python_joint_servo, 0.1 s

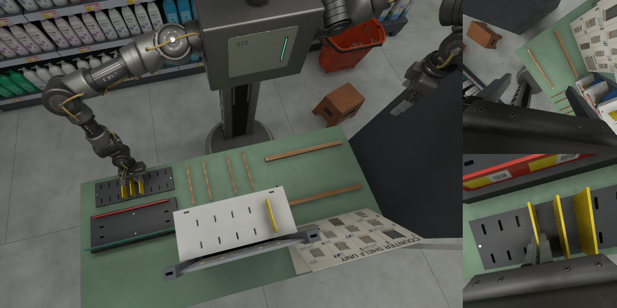R joints 56 82 -125 96 -5 -13 -84, 288 -592 15, 28 0 -96, 0 -100 0, 3. L joints 158 50 -135 126 -78 38 -161, 381 380 508, 0 0 -100, 71 -70 0, 110. Torso joints 824. Base. Camera 667 -220 1109, -35 8 -93, 23 97 -1
right.servo_j([0.979, 1.424, -2.184, 1.679, -0.087, -0.221, -1.467])
right.gripper.move(0.003)
left.servo_j([2.753, 0.878, -2.362, 2.205, -1.361, 0.661, -2.817])
left.gripper.move(0.110)
torso.move(0.824)
base.move(0.000, 0.000, 0.000)

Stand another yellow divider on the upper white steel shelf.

right.servo_j([1.039, 1.501, -2.142, 1.770, -0.188, -0.248, -1.486])
right.gripper.move(0.000)
left.servo_j([2.756, 0.882, -2.363, 2.207, -1.362, 0.661, -2.819])
